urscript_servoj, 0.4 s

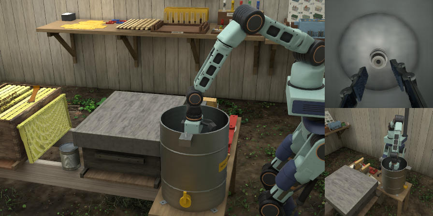R joints -40 58 -12 96 22 28 15, 467 265 177, 0 0 -100, 1 100 0, 54. Torso joints 373. Base. Camera 232 1605 1000, 24 -88 -40, -97 -25 -2
servoj([-0.6990, 1.0143, -0.2051, 1.6707, 0.3773, 0.4952, 0.2659])
rq_move(156)
set_torso([0.373])
set_base([0.000, 0.000, 0.0000])

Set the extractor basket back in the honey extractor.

servoj([-0.7656, 0.7996, -0.2980, 1.7267, 0.3489, 0.6718, 0.2895])
set_base([0.000, 0.000, 0.0005])
